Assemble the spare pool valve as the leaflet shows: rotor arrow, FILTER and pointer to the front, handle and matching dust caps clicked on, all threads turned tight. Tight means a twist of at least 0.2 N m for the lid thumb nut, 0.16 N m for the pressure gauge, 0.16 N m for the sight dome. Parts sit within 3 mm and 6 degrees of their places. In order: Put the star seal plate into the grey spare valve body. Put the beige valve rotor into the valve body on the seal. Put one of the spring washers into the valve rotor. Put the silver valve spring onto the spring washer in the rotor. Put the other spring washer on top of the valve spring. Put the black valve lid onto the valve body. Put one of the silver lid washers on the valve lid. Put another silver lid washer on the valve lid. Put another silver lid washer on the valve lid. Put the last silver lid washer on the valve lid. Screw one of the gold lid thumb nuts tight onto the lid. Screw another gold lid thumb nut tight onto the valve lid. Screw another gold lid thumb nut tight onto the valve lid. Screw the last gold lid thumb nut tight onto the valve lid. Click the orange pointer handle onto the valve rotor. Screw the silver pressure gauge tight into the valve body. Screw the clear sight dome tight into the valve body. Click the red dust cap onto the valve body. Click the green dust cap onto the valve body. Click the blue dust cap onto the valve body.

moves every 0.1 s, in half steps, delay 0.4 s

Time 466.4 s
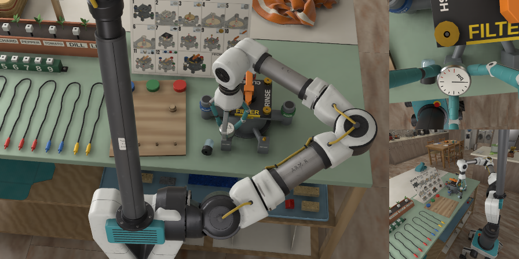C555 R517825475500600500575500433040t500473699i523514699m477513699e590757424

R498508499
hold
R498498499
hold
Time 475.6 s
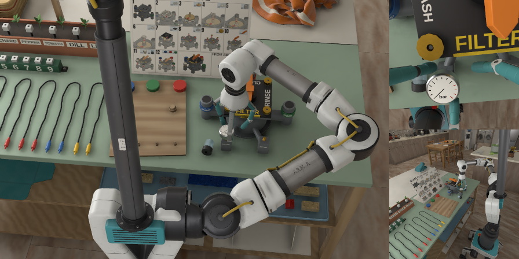C555 R519827477500600499575500433058t500467699i530517699m469523699e589759426

R521498439i497501500m501500500
R532498467i491502499m499502500
R539498501i490500499
R544498533
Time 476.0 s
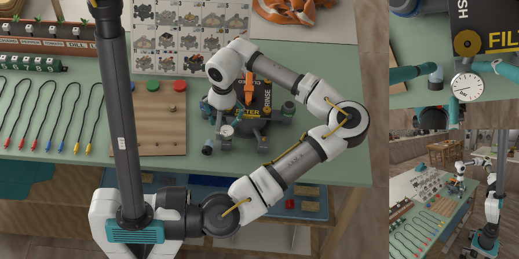C555 R513827475500600500575500434058t500466699i535515700m471516700e588757427

R539498548i500499500
R510500543t500506500i502499500e494496513
R475498532e480484532
R444498519e469474545
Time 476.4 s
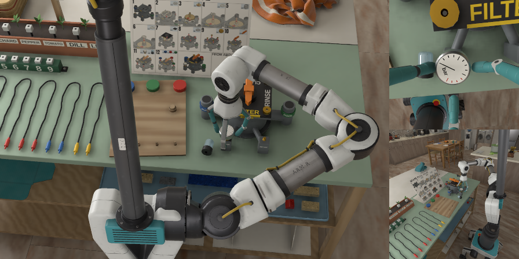C555 R519827472500600500575500434058t500461700i528518699m470517700e592760422

R434496508t500499500
R452498485m503492499
R479498461m505492499
R507498441m502497500
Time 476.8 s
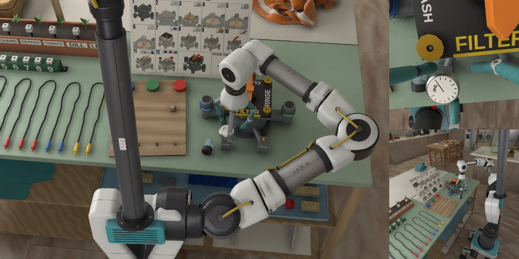C555 R519827477500600499575500434058t500467700i529517699m469523700e589758426

R523498440m501500500
R533498465i492502500m500502500
R539498501i490501500
R544498533i496500500
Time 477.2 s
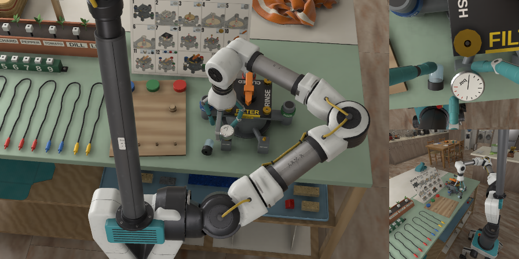C555 R513827475500600500575500434058t500466700i535515700m470516699e588757427

R537498547i500500499
R510500543t500506499i502499500e493498514
R475498532t500506499e480484532
R444498519e469474545
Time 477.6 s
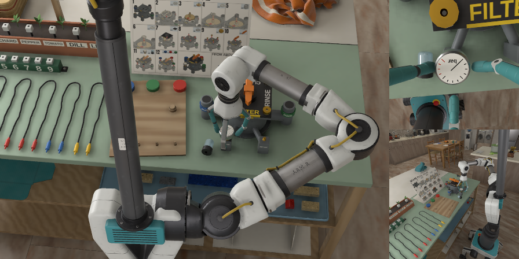C555 R518827471500600500575500434058t500462700i528518700m471517699e592760422

R434498508t500499500
R452498485m502492500
R478498463m504491499
R506496443m502497500
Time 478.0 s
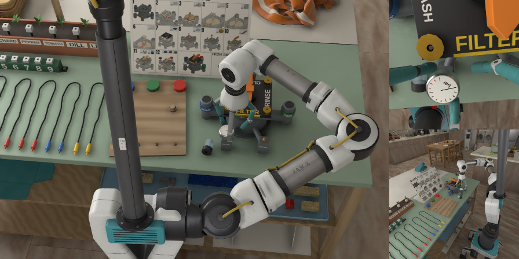C555 R519827477500600499575500434058t500467699i530517700m470523700e589758426

R523496440m501500500
R533498465i491502499m500502500
R540498500i490501498
R544498533i496500499
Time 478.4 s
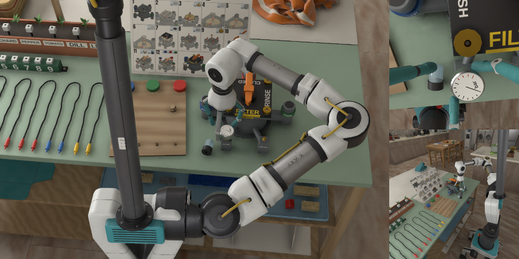C555 R512827475500600500575500434058t500466699i535515700m470516699e588757427

R539500548i500499500e505506494
R510500543t500506500i502499501
R474498532t500506499
R444498519t500502500
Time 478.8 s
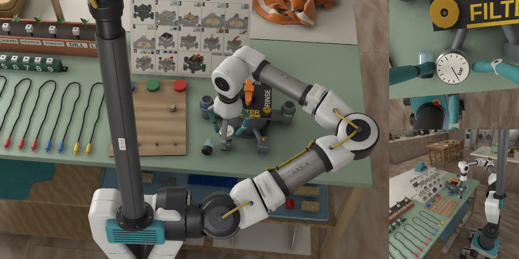C555 R518827471500600500575500434058t500462700i528518699m470517699e592760422

R435498511t500499500
R453498486m502491500
R479498461m505491499
R505496440m502497500
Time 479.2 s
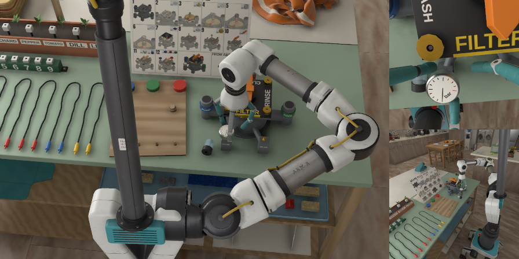C555 R518827478500600499575500434059t500467699i530517700m468524700e589758426

R521496439m501501500
R533498465i491502499m500502500
R540498500i490500498e521518466
R544498533i496500499e511512481
